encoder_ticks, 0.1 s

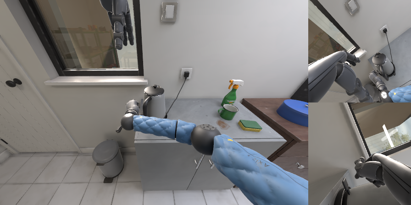R joints 77 -9 -89 62 -5 -70 59, 683 104 84, 65 -30 -70, 75 43 51, 0, tips 44 82 84, 24 50 122, 6 40 65, -13 37 59. L joints 139 21 -85 81 94 -98 60, 512 84 472, 0 0 -100, -100 0 0, 96, tips 17 13 122, 29 -106 123, 6 -107 125, -18 -107 121. Torso joints 324. Camera 159 0 495, 83 -1 -56, -1 -100 0
2928,1945,1035,2755,1987,1251,2723,0,44,82,84,24,50,122,6,40,65,-13,37,59,3629,2289,1086,2967,3114,932,2733,96,17,13,122,29,-106,123,6,-107,125,-18,-107,121,324

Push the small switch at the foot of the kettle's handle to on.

2902,1942,1018,2727,1964,1275,2750,0,45,82,84,24,50,122,6,40,65,-13,37,59,3627,2290,1085,2971,3113,934,2735,96,17,13,122,29,-106,123,6,-107,125,-18,-107,121,326
